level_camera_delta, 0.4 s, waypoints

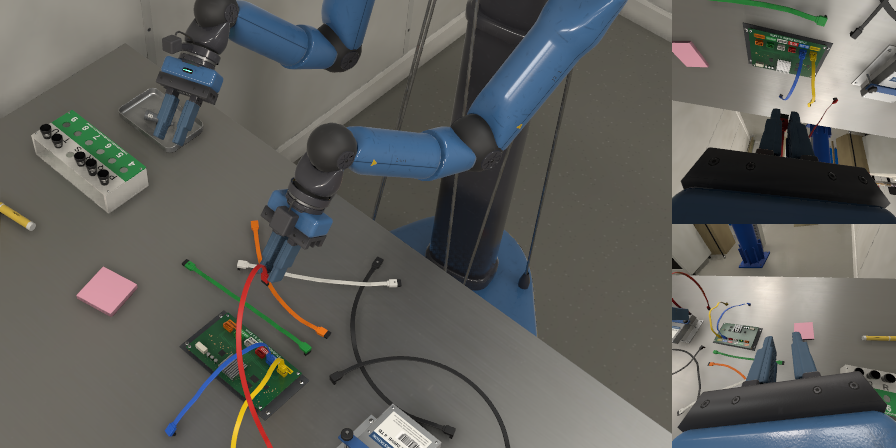R -226 1319 1281, -32 57 -76, -92 0 39, 25. L -47 1367 1038, -39 82 -41, 74 1 -68, 13. Camera 1589, 3 77 64, 100 -4 0

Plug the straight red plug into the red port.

R500500500 L495622495501500497487
